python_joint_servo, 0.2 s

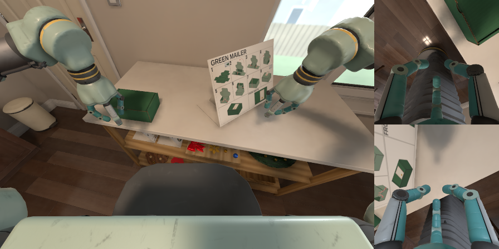R joints 121 63 -109 120 -113 103 8, 434 -320 148, 16 1 -99, -96 -25 -16, 29, tips 0 -23 147, 19 11 146, -20 11 147. L joints 106 55 -86 123 -116 122 8, 390 250 161, 0 0 -100, 94 -34 0, 38, tips 0 27 147, 23 -13 146, -24 -13 146. Torso joints 278. Base. Head 0 52. Camera 100 0 487, 62 0 -79, 0 -100 0
right.servo_j([2.106, 1.107, -1.903, 2.092, -1.979, 1.791, 0.144])
right.gripper.move(0.029)
right.move_thumb(0.000, -0.023, 0.147)
right.move_index(0.019, 0.011, 0.146)
right.move_middle(-0.020, 0.011, 0.147)
left.servo_j([1.844, 0.955, -1.507, 2.151, -2.016, 2.133, 0.142])
left.gripper.move(0.038)
left.move_thumb(0.000, 0.027, 0.147)
left.move_index(0.023, -0.013, 0.146)
left.move_middle(-0.024, -0.013, 0.146)
torso.move(0.278)
base.move(0.000, 0.000, 0.000)
head.move(-0.001, 0.901)

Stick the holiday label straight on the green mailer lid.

right.servo_j([2.067, 1.241, -1.913, 2.005, -2.098, 1.666, 0.100])
right.move_index(0.020, 0.011, 0.147)
left.servo_j([1.844, 0.954, -1.507, 2.150, -2.016, 2.133, 0.141])
left.move_thumb(0.000, 0.026, 0.146)
left.move_middle(-0.023, -0.013, 0.146)
head.move(0.000, 0.900)
